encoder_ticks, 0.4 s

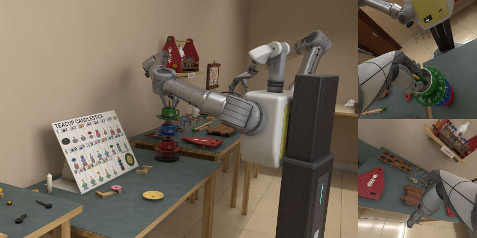R joints 7 145 -31 108 -22 29 156, 502 -486 331, 0 0 -100, 100 0 0, 104, tips 9 -10 133, 25 112 135, 7 113 135, -11 113 131. L joints 100 21 -61 50 129 -109 -89, 644 -33 284, 1 -1 -100, 88 48 0, 15, tips 16 -34 134, 26 -65 135, 6 -65 135, -11 -46 61. Torso joints 558. Base. Camera -584 1363 570, 63 -76 -19, -76 -64 5
2130,3695,1691,3272,1802,2378,3820,104,9,-10,133,25,112,135,7,113,135,-11,113,131,3184,2288,1355,2612,3512,807,1032,15,16,-34,134,26,-65,135,6,-65,135,-11,-46,61,558,0,0,2048

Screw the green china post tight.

2130,3694,1691,3271,1802,2379,3820,104,9,-10,133,25,112,135,7,113,135,-11,113,131,3181,2297,1354,2627,3518,822,1065,16,16,-32,134,26,-67,135,6,-66,135,-11,-46,60,558,0,0,2048
